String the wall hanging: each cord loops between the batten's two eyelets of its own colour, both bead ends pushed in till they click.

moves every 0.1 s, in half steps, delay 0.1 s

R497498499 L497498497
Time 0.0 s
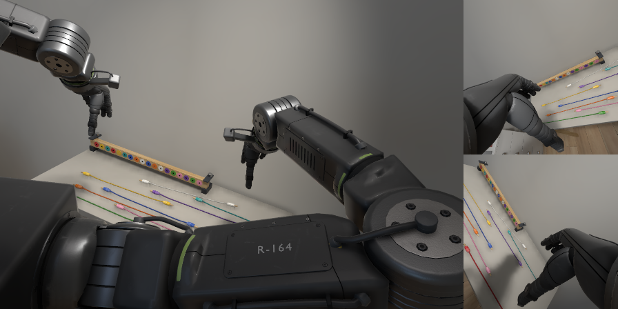C530 R523590389500600500498500600081t513490603i518589604m503590605r489590602l476588586e549546294 L437579402500600500502500400081t513510603i518411604m503410605r489410602l476412586e367518353

Lm500501500
Li498500500m500516499r500509501l500502501
R499498496 Li497500500m500537488r500536496l502520506
Li496500500m501547468r502554473l505545497
Li497500500m502536463r502544457l506552473
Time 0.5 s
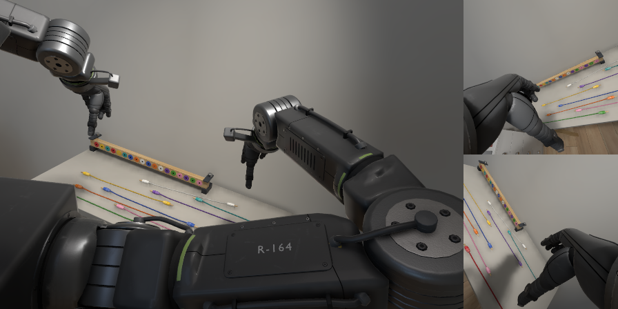C530 R523590389500600500498500600081t513490603i518589604m503590605r489590602l476588586e549546295 L437579402500600500502500400073t513510603i515411604m503438599r489434602l477424590e367518353

Lm501516473r502521462l504533460
Li499500500
Lm500501494l500500488
L499500498r500500498l501500498
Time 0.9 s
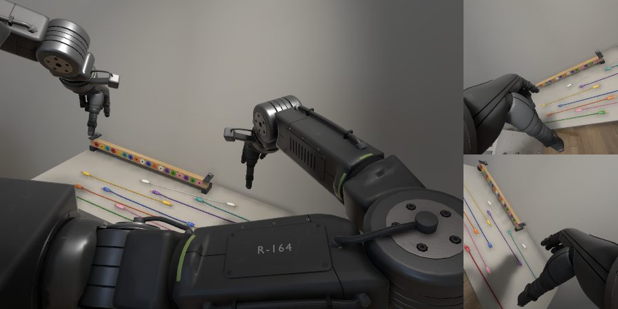C530 R523590389500600500498500600081t513490603i518589604m503590605r489590602l476588586e549546294 L437579402500600500502500400060t513511603i513411604m505463566r491467559l482467553e367518353

Rm500499500 Lr500499496l500500498
Ri498500500m500484499r500491501l500498501
Ri496500500m500463488r500464495l502480506
Ri496500500m501453468r502446473l505455497
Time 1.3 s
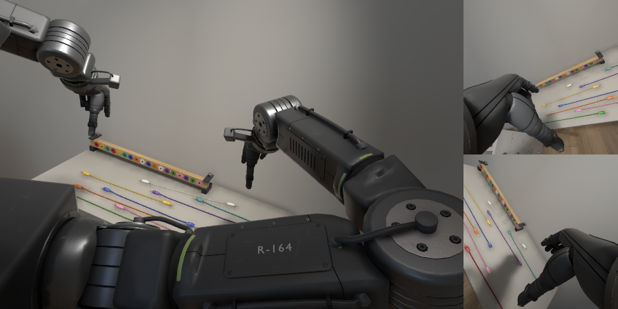C530 R523590389500600500498500600081t513490603i517589604m503580605r489584603l476586587e549546294 L437579402500600500502500400061t513511603i513411604m505464563r491466556l482467551e367518353

Ri497500500m502464463r502456456l506448473
Rm501484473l503467461
Rm501496488l502489470
Rm500499494l500500486
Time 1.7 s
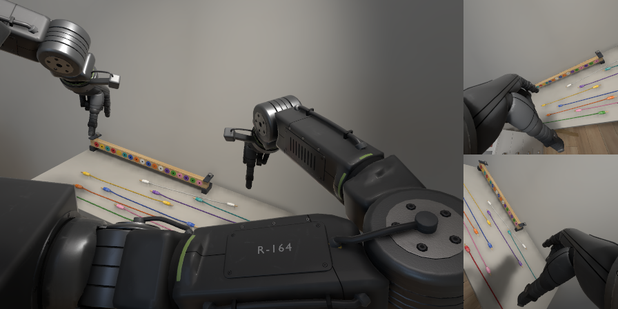C530 R523590389500600500498500600061t513490603i513589604m505537567r491533561l482532559e549546294 L437579402500600500502500400061t513511603i513411604m505464563r492466555l482467550e367518353

Rm500500496r500501496l501500496
R497504499r500500498 L497504497
R497518499r500500498l501500499e501518502 L497518497e501518502
R497536499r500500499e501536502 L497536499e501536502
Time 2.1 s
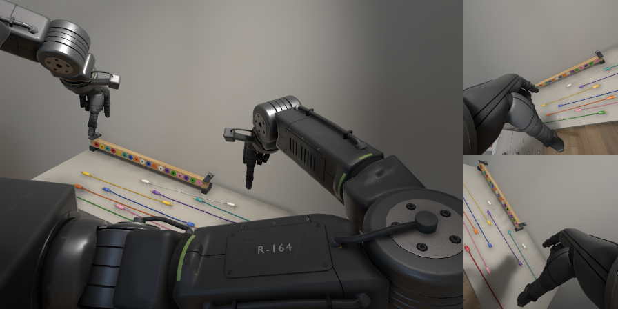C530 R523591389500600500498500600061t513489603i513589604m505537563r491533557l482532551e549546294 L437579402500600500502500400061t513511603i513411604m505464563r492466555l482467550e367518353

R497546499e500550500 L497546499e500550500
R497546499e500552500 L497546499e500552500
R499532496r500501499l500501499e500540500 L497534499e500540500
R499516496
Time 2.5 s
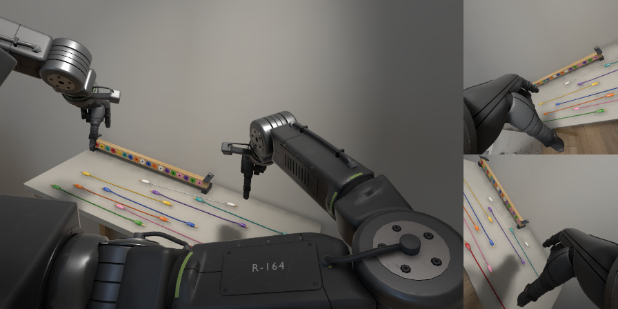C530 R523598389500600500498500600061t513489603i513589604m505537563r491533557l483532551e549552295 L437587402500600500502500400061t513511603i513411604m505464563r492466555l482467550e367525353

hold
L499500496
hold
hold
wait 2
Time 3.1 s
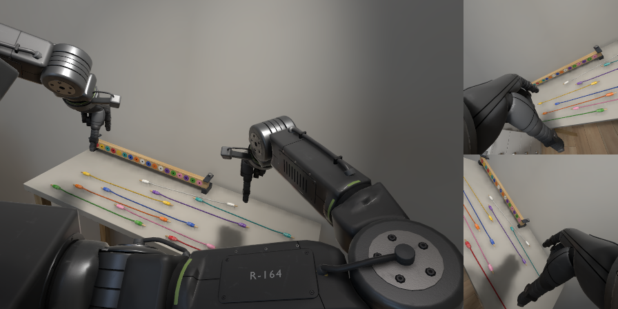C530 R523600389500600500498500600061t513489603i513589604m505537563r491534556l482533550e549555294 L437588402500600500502500400061t513511603i513411604m505464563r492466555l482467550e367527353

R497502499
R499510498500504506500e508516504
R501522502500506513500e517536505
R498538505498510520500e525558510
R491554512497512527500e531578521
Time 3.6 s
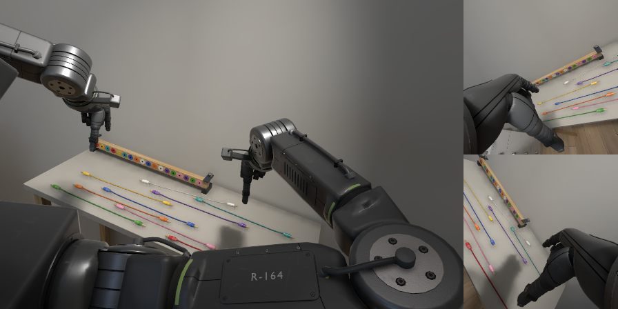C530 R523601389497600500500500600061t513489603i513589604m505537563r491534556l482533550e550557295 L437588402500600500502500400061t513511603i513411604m505464563r492466555l482467550e367527353

R476570521494512532500e534596537
R454582531491508535500e533606556
R425588541487504534500e527610582
R394590548485498531500e515602607
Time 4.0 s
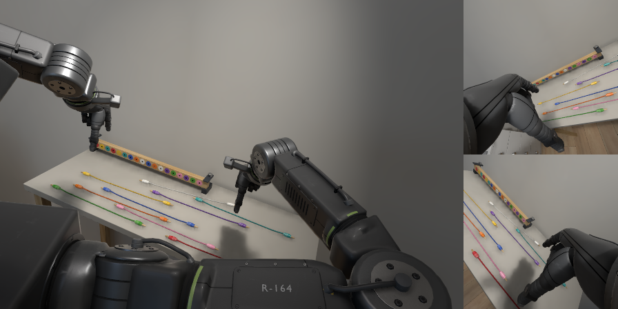C530 R520612392479598498506504600061t513489603i513589604m505537563r491534556l482533550e555572300 L437588402500600500502500400061t513511603i513411604m505464563r492466555l482467550e367527353

R368584553483492523500e501592629
R347576552483486512500e484568648 Le503498501
R338564547485482499500e468538662
R338550540490480482500e451500668
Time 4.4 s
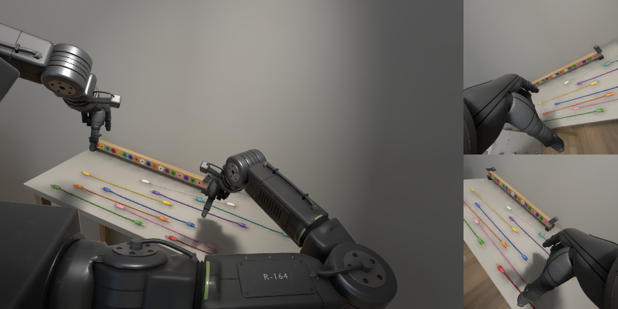C530 R500627400464593487501515599061t513489603i513589604m505537563r491534556l482533550e556588320 L437588402500600500502500400061t513511603i513411604m505464563r492466555l482467550e367527353

R353540535495480468500e434464666 L497498497e503500503
R383530529502482457500e422434646 Le501502502
R416520527509486448500e418410622
R452510527516492443500e412400599
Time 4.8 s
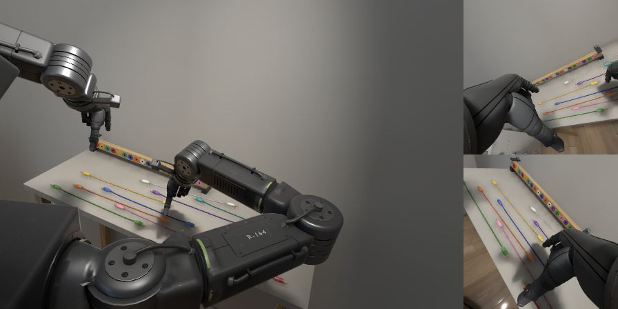C530 R475635407480596479492520598061t513489603i513589604m505537563r491534556l482533550e546586347 L437588402500600500502500400061t513511603i513411604m505464563r492466555l482467550e367527353

R482498532522496443500e413392573
R506488534526500446500e418394550
R521478535526502453500e427404532
R526474531522504460500e439420519
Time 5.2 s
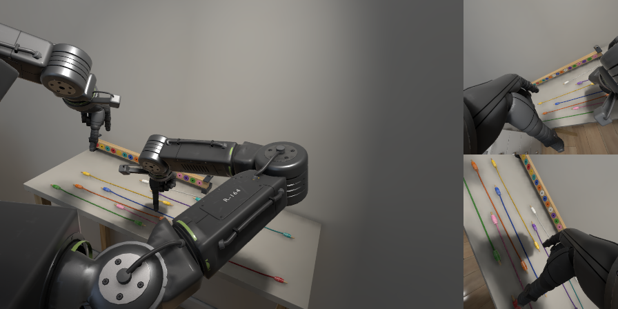C530 R470636413512599489494512599061t513489603i513589604m505537563r491534556l482533550e532568361 L437588402500600500502500400061t513511603i513411604m505464563r492466555l482467550e367527353

R526476525518504468500e453440510
R518482515512502479500e468462505
R509488507507502489500
R503494501
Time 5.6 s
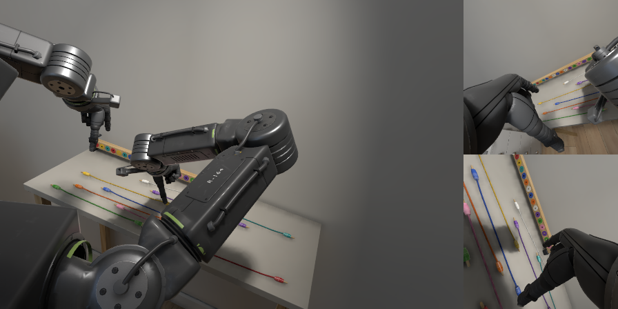C530 R475633418531595500497501600061t513489603i513589604m505537563r491534556l482533550e524557363 L437588402500600500502500400061t513511603i513411604m505464563r492466555l482467550e367527353

hold
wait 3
R497498497
R496498495
hold
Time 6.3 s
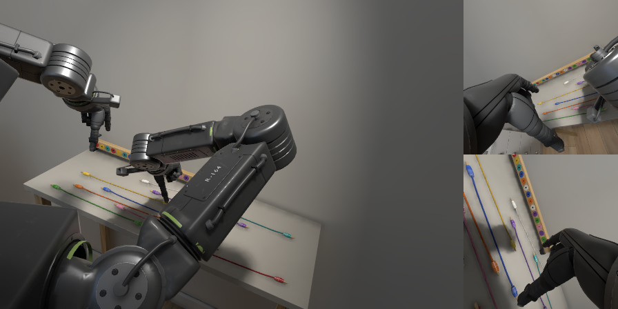C530 R476632418532595500498500600061t513489603i513589604m505537563r491534556l482533550e523556363 L437588402500600500502500400061t513511603i513411604m505464563r492466555l482467550e367528353

hold
hold
R525500487t500503501i500498501 L460514512501500502500t500497501i500503501
R553504477t500508501i500492501 L422528525499500504500t500492501i500508501
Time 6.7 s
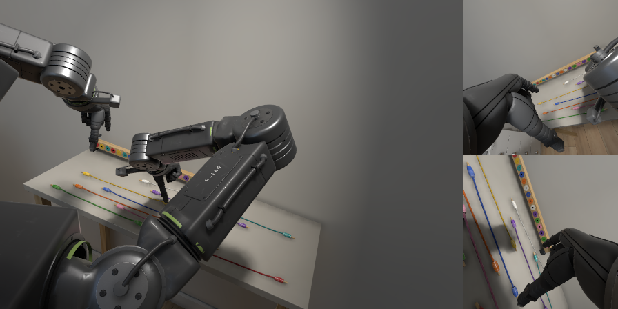C530 R476632418532595501498500600061t513489603i513589604m505537563r491534556l482533550e523556363 L437588402500600500502500400060t513511603i513411604m505464563r492466555l482467550e367528353

R573506468t500510498i500489497 L392538536500500506500t500490498i500511496e425520503
R573508468t500511492i500488491 L387544536501500508500t500489493i500512491e424522501
R549512476t500511487i500492488e549530466 L398562530500500511500t500489488i500511487e441524506
R518516490t500510489i500492489e523530492 L414580520501500515500t500490488i500510490
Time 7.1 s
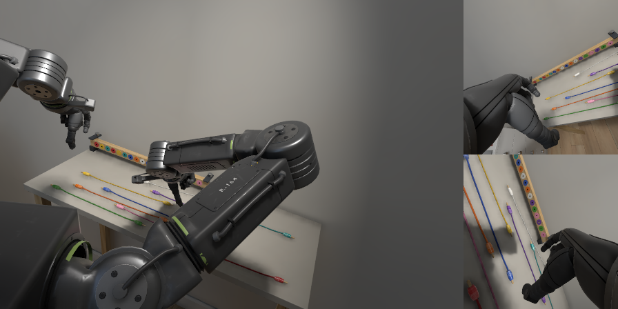C530 R487633413532595501498500600040t513502600i513574600m505537563r491534556l482533550e532559356 L420595408496600500502500400040t513498600i513426599m505464563r492466555l482467550e356530353

R490522501t500512493i500490494 L431596514500500517500t501488492i501510495
R474522511t501511497i501489497 L444600509500498517500t501489497i501510499
R468522511t501509499i501491499 L449602505500498517500t501490499i501510500e497540539
R465520510t501509500 L449602505500500517500t501491500i501505500e493550545
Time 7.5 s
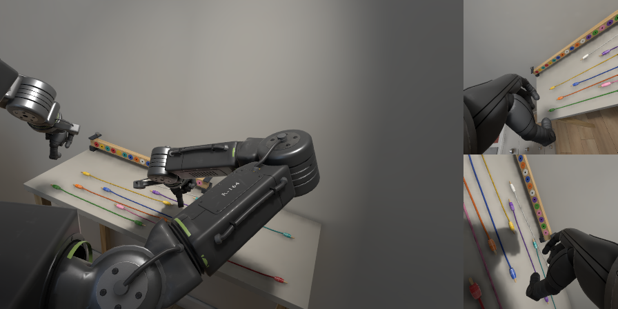C530 R486637414533595500498500600021t514516591i514562592m505537563r491534556l482533550e534562356 L408611411487599500503500400020t514484591i514439592m505464563r492466555l482467550e351535356

R469520509t501506500i501495500 L447602506500500519500t500497500i500501500m500500499e493554545
R469520509t500498499i501497499 L447602506500500519500t500497498i501507497m500500498r500500499l500500499e496556544
R470522511t500508496i502486494m500500498r500500498l500500499 L447602506500500517500t499505500i500502500m500499500r500500501e490568544
R470520511502498499500t500499500i500498500m501500500r500500499l500500501 L451598505500500517500t500499500r500500501e489570542
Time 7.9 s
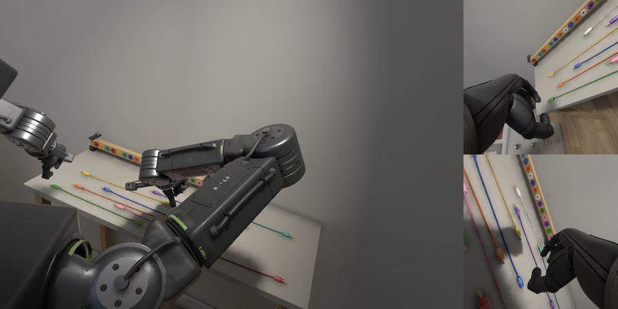C530 R481641416533595500498500600013t514521590i515556591m505537562r491534556l482533550e529563362 L399628412477597499503500400011t514478590i515445590m505464562r492466555l482467550e350543363

R469518509t500501501r500500501l500500501 L458588502501500515500t501493498i501506498m501500500r500499500e496562536
R471514508t500503499i500498500m500500501r501500500l501500500 L466574501500500513500t502481492i503517491m500500497r500500498l501499498e506546528
R480510505t500500501i499503501r500500501l501500500 L480546498501500508500t500499500i499499500m500500501r500500499l501500500
Rl500499500 L491522499i498493503m500500501r500500501
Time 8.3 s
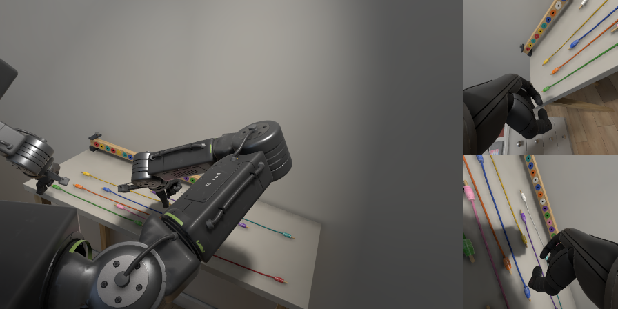C530 R476644418533594501497500600006t514525590i515552590m505537562r492534555l482533550e524565367 L392643413469595499503500400000t515468586i518455586m505463561r492466555l482467549e349553369

Rt500498501l499500500 Li497489505r500500501
Ll500500501
hold
Rl501500500
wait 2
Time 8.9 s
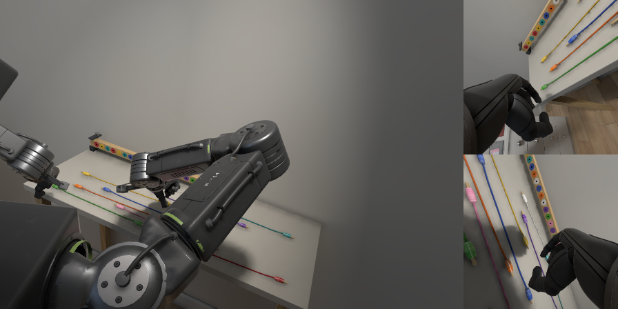C530 R476644418533594501497500600010t514524590i514556592m505537562r492534556l482533550e523565368 L392644413468595499503500400010t514476590i515445592m505464562r492466556l482467550e350555371

R501498497 L499498496
hold
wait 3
B504506494
B510515484
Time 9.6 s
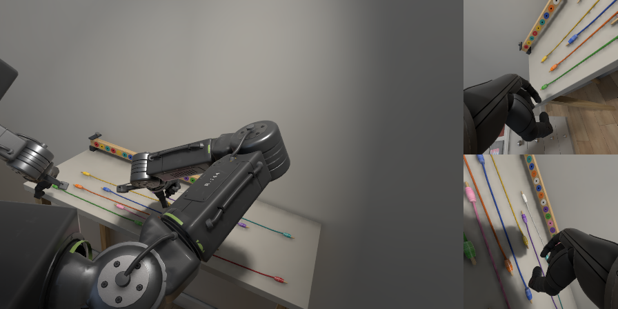C530 R476644418533594501497500600010t514524590i514556592m505537562r492534556l482533550e523565367 L391644413468595499503500400010t514477590i515445592m505464562r492466556l482467550e350555370

B517526473
B524535464
B530542456
B533547450
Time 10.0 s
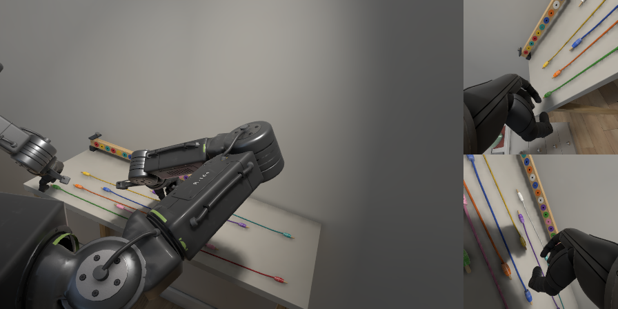C530 R475644421533594499504500600010t514524590i514556592m505537562r492534556l482533550e518565367 L391644422467595502495500400010t514477590i515445592m505464562r492466556l482467550e345555383

B536550446
R501498497 B537551445
B535550447
B532546452
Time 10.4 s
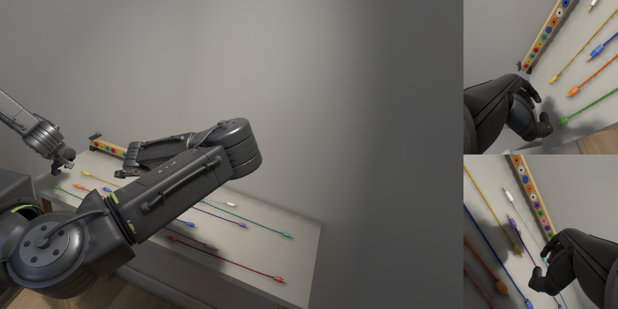C530 R474644427532594494520500598010t514524590i514556592m505537562r492534556l482533550e508565367 L391644442468595507479500402010t514477590i515445592m505464562r492466556l482467550e340555411

B528540458
B523533465
B516523475
B508513486
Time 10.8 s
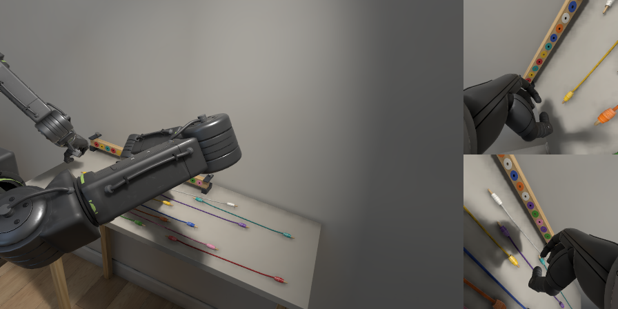C530 R474644433531594489533500594010t514524590i514556592m505537562r492534556l482533550e500565368 L393645459470595511467500406010t514477590i515445592m505464562r492466556l482467550e339555434

hold
hold
hold
hold
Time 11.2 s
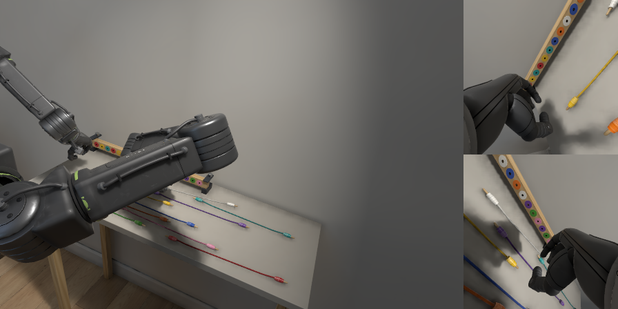C530 R474644433531594489536500593010t514524590i514556592m505537562r492534556l482533550e498565368 L394644461470595512464500407010t514477590i515445592m505464562r492466556l482467550e339555438

hold
hold
hold
hold
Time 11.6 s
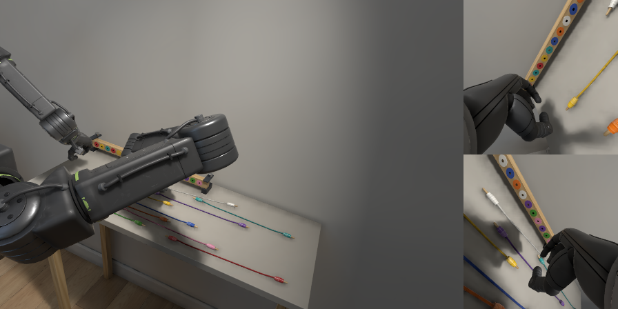C530 R474644434531594488535500594010t514524590i514556592m505537562r492534556l482533550e498565368 L394645461470595511464500407010t514477590i515445592m505464562r492466556l482467550e339555438

R496528501 L510528499500498500500
R494560506 L521560499500496500500
R491584512 L527582499500494500500
R493586509t500503500i500497500e486550539 L527586499t500498500i500503500e557564516
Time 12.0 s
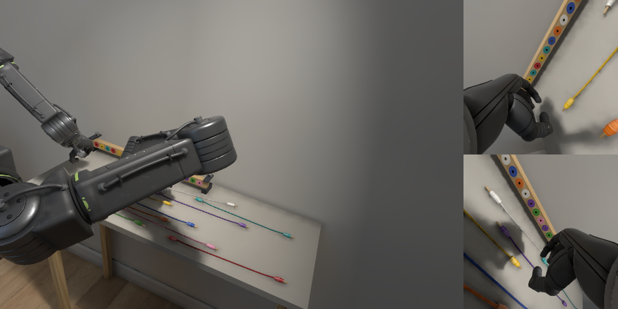C530 R474648434531594489536500593010t514524590i514556592m505537562r492534556l482533550e498567370 L396648461469595511465500406010t514477590i515445592m505464562r492466556l482467550e342558439

R493572505t500505500i500495500e488542532 L518572498t500495500i500505500e545554512
R496552499e493532522 L508552497e528540507
R497530499i500495500 L501530496i501505500
Ri500495500 Li501505500
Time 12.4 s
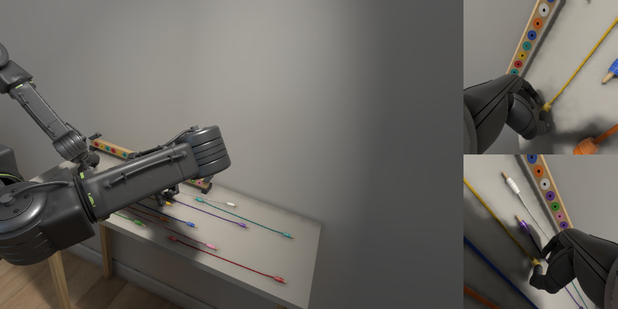C530 R473661435531594488535500593004t514527591i515552592m505537562r492534556l482533550e496575376 L399661461469594510467500406004t514473590i515448592m505464562r492466556l482467550e350567441

Ri500495500
Rt500497500i500499500 L497504499500500500500t501502500i500501500
Rt501501499i501498499m500500499r500500499l500500499 Lt501498498i500502498m500500499r500500499l500500499
Rt501504497i501496497m500500497r500500497l500500498 Lt501495497i501505497m500500497r500500497l500500498
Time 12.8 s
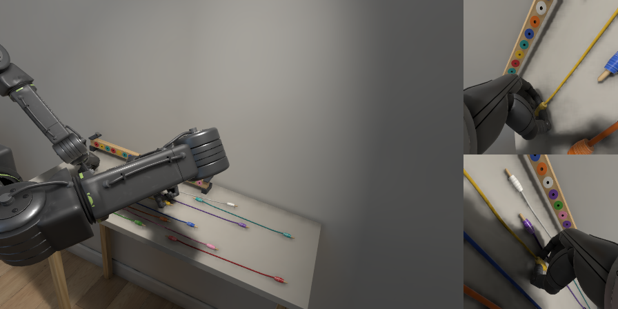C530 R473662436531594489536499593003t514527591i515549591m505537562r492534556l482533550e496576376 L399662461470595511467500406002t514473590i516451591m505464562r492466556l482467550e350568442

Rt501507497i501493497 Li501505498l501500498
R497500497m500500497l501500498 L499500496t501494498i501506499m500500497l501500498
R497490497m500500497r500500498l501500498 L501490496m500500497r500500498l501500498
R497476497r500500498 L501476496i501506498r500500498
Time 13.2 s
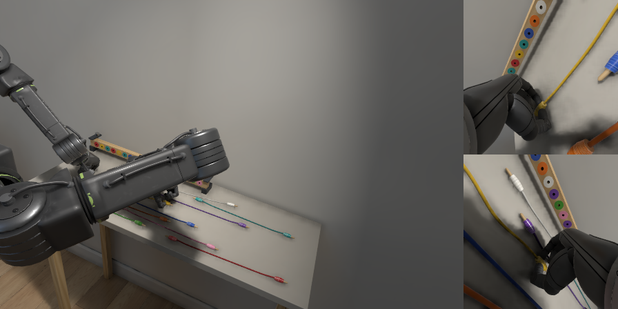C530 R473663436531594489536499593001t515529589i515548590m505537559r492534553l482533548e496576376 L399663461469595511467501406001t515471589i516452590m505463559r492466553l483467548e350568442

R496454499i501494498m500500497r500500498l500500498 L503454497t501494498i501507497m500500497r500500498l500500498
R494436500t500503499i500497499r500500498l500500498 L503436497t501496499i501505498r500500498l500500498
R492430501t500502500m500500498r500500498e499458485 L504432494t500498500i500503499m500500497r500500498e489454487
R492436501m500501499r500501498l500501499e498462488 L504438494m500499498r500499498l500499499
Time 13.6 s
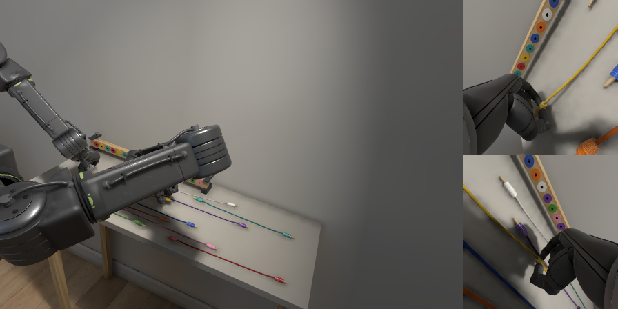C530 R472657436531594489535500593001t515528590i515548591m505537556r492534551l482533546e497573375 L400657461469595511467500406001t515472589i516452591m505463556r492466551l482467546e349564441

R494456500e497472492 L503456497m500499500
Ll500499500
hold
hold
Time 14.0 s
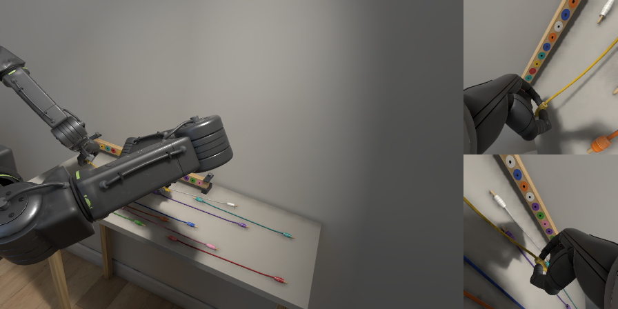C530 R472649436531594489535500593002t514528590i515548591m505538555r492534549l482534545e496567373 L401649460469595511467500406002t514472590i515452592m505463555r492466549l482466544e347559439

hold
hold
R474494509500486500500 L489496504499514498500
R446492521501470502500 L477492512499530498500e439504507
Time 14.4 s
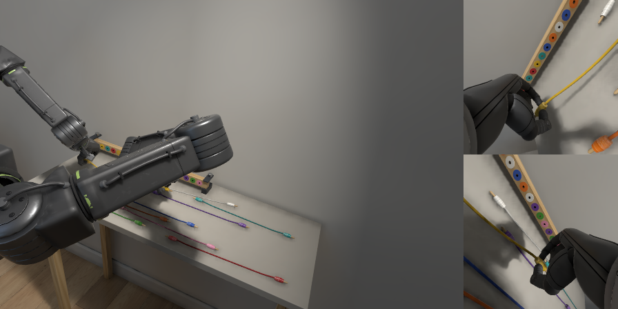C530 R471648436531594489535500593002t514528590i515548591m505538555r492534549l482534545e496567373 L401648460469595511467500406002t514472590i515452592m505462555r492466549l482466545e347558439

R413486537501454502500 L463488522499546496500e398518511
R391484547501442502500e471502538 L452486527499558496500t501496498r500499500e369534508
R378482552501436502500t501503498m500500501r500501500e470512540 L449484531499566496500i501504498e351542500
R373482554501432504500t501504498i501496498e466512542 L447482531497568497500t501495498i501505497m500500499r500499499l500499499e349548488
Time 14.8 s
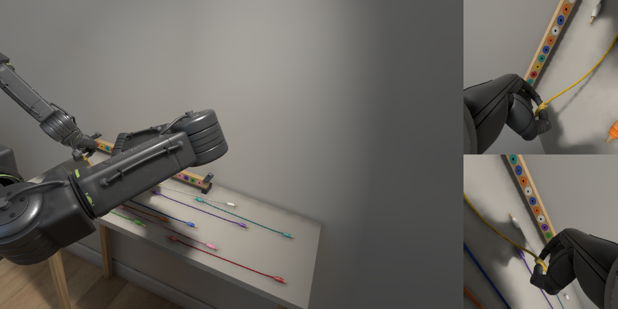C530 R460647441532595496514500599002t514528590i515548591m505538555r492534549l482534545e493567377 L396647464474595516447500415002t514472590i515452592m505462555r492465549l482466545e333560440

R373482554501430504500t501505498m500500499r500501499l500501499e458504544 L447482531497570497500t500494498i501506497e360546475
R374482553501430504500t500505498i501495498e451498547 L447482531497570497500m500500498r499499498e376542468
R374480553499430504500t500506497i501494497m500500498r500501498e445496547 L447482531497570497500t500493497i501507496l500500499e396534465
R375482555499430504500t500507497l500500499e438496547 L450484533497570497500t501493497e418526467
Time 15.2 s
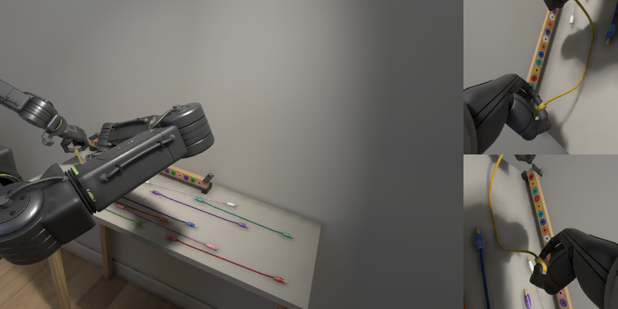C530 R438644451530595508474500597002t515528590i516548591m505538554r492535549l482535544e486567385 L388644469483596523418499443001t514472590i515452591m505462554r492464548l482465544e309568437

R383488558499430504500e434498547 L457486534497570497500i501508496e440528475
R397498564499430504500i501492496e440518547 L466490535497570497500e460538484
R426516573501430502500t501507497e460560542 L483498536497570497500
R457534583501432504500e475598537 L501510534497570497500
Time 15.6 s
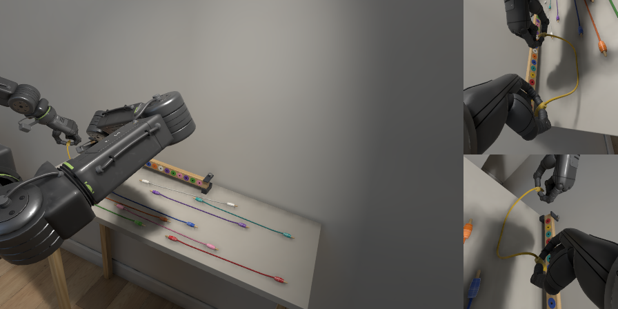C530 R418642461524596517438502579001t514529590i515548592m505538553r492536547l482535543e475567393 L380642475494597525402499480001t514471590i515453592m505462553r491464547l482465543e297573432

R488548585501438504500 L519522536497566499500
R507554580501444504500 L530530536497558499500
R515548567501454504500 L530532536497546499500
R515540548501464504500 L524528532499536498500
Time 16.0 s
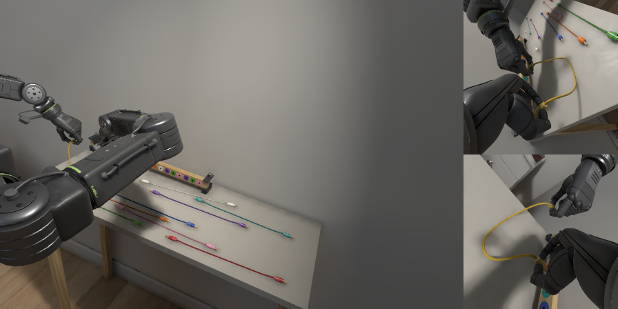C530 R413649476516596523414502551001t514529590i515548592m505538553r492536547l482535543e470584399 L382645482503597523402499518001t514471590i515453592m505462553r491464547l482465543e301581435

R512526528 L516518520
hold
Lt501494498i502507496
Rt501505498i501495497 Lt501497499i501505497
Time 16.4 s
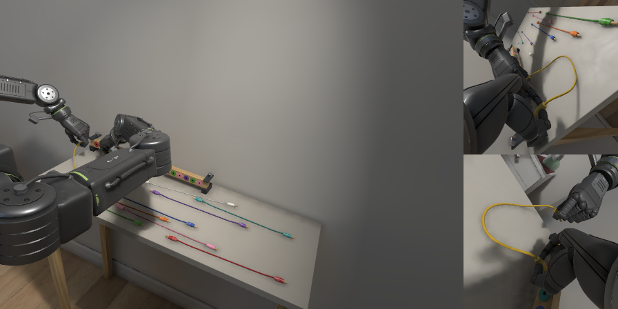C530 R414654482510596525407500537001t514529590i515548592m505538553r492536547l482535543e466595400 L385649487508597521406500533001t514471590i515453592m505462553r491464547l482465543e308586439

Rt501503499i501497499 Lt501497500i501504498m500500501r500500501
Rm500500501r499500501l500500501 Ll501500501
Lm500500502r500501502
Ri500496498m500500502r500499501 Lt500496498
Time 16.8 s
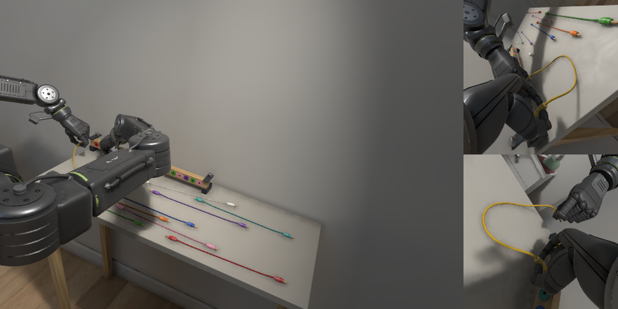C530 R414655482510596525407500537002t515528590i516548592m505538553r492536547l482535543e466595400 L385649487508597522406500533002t515472591i516453592m505462554r491464548l482465543e308587439

R502498495 L503498497500502500500
hold
hold
hold
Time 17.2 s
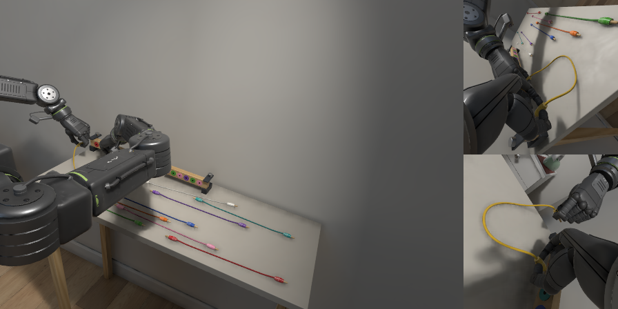C530 R415655482510596526407500537002t515528590i515548592m505537555r492535548l481535544e466595400 L385649487508597521406500534002t514472591i516453592m505462555r491465549l482465544e308587439

L501498496
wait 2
R502498499502498499500
R503500501502496499500
R504500505
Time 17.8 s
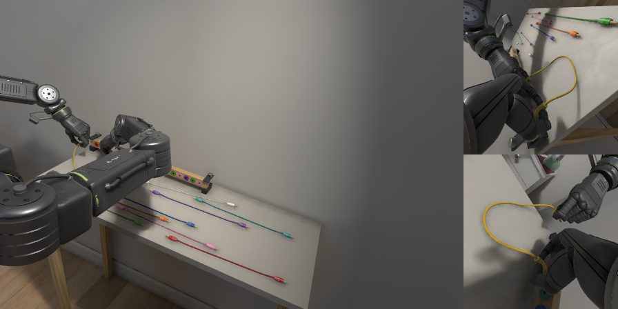C530 R415655482510596526407500536002t515528590i515548592m505537555r492535548l481535544e466595400 L385649486508597521406500534002t514472590i516453592m505462555r491465549l482465544e308587439

R504500505
R504498505
R504498505
hold
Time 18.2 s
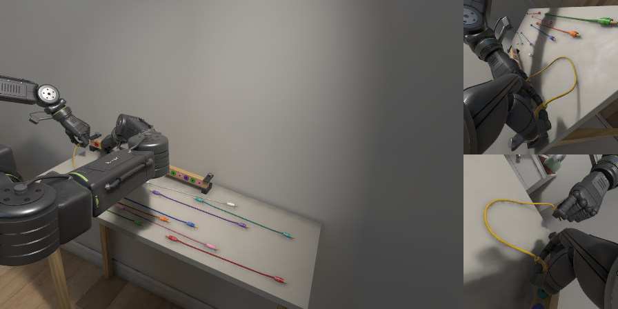C530 R415655484510596526406500535002t515528590i515548592m505537555r492535548l481535544e465596401 L385649486508597521406500534002t514472590i516453592m505462555r491465549l482465544e308587439

hold
hold
hold
R504498501t500504498i501495497r500500501l501499501
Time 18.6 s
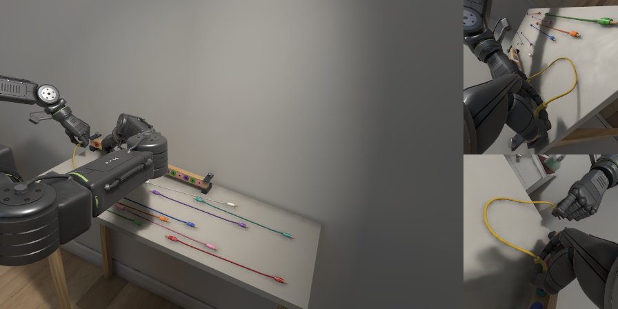C530 R415655484510596526406500535002t515528590i515548592m505537555r492535548l481535544e464597401 L385649486508597521406500534002t514472590i516453592m505462555r491465549l482465544e308587439

R505498502t500507497i502492496
R506500504502502499500t500509496i502490495m500500499r500501500l501500500
R506500504t500511495i502490494r500501498l500501499
R506500506t501513494i502488493m500500498
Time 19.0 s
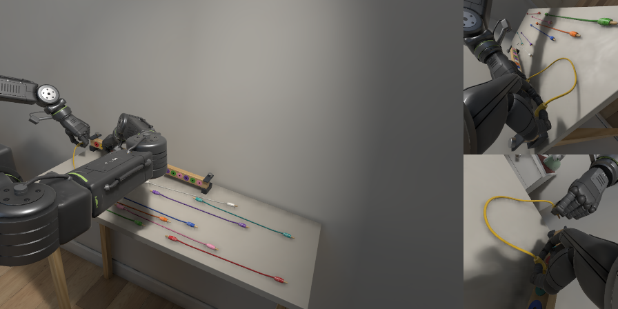C530 R416655485510596527406500535001t515528590i516547592m505538555r492536549l482534544e464597401 L385649486508597521406500534002t514472590i516453592m505462555r491465549l482465544e308587439

R506500506500502500500t501515493i502486491l500501499
R506500506t502516491i503485489
R507498508t502518489i504483487
Rt502519488i504482486
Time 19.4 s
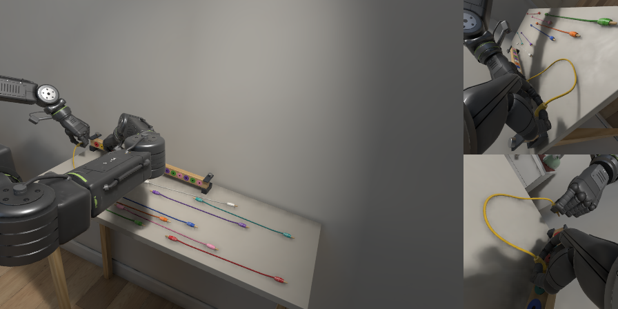C530 R416655486511596526407500536000t516529590i516547592m505537553r492536547l482535543e463597401 L385649486508597521406500534002t514472590i516453592m505462555r491465549l482465544e308587439

R506498504
hold
hold
R506498498t500510495i502490494
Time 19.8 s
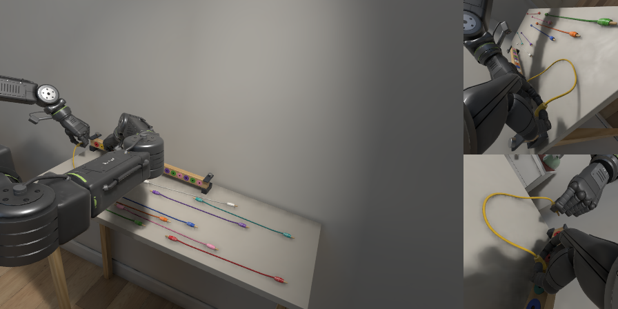C530 R416655486511596526407500536000t516530589i516547591m505537553r492536547l482535543e462598402 L385649486508597521406500534002t514472590i516453592m505462555r491465549l482465544e308587439

R505498496t500499500i500499500
R504498494i500501500
Rt500498500i500501500
R500498494508500499500t500498500i500502500
